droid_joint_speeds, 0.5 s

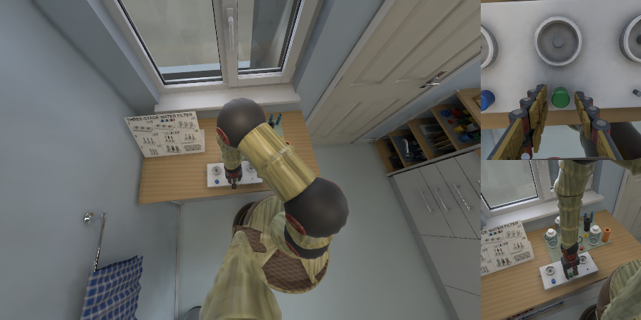R joints -51 22 52 103 0 3 35, 268 290 65, 0 0 -100, 29 -96 0, 40. Torso joints 395. Camera 30 208 1060, 35 7 -93, 20 -98 0

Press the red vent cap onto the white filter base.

[0.22, -0.13, -0.10, 0.08, 0.05, 0.14, -0.76, 0.68, 0.000]
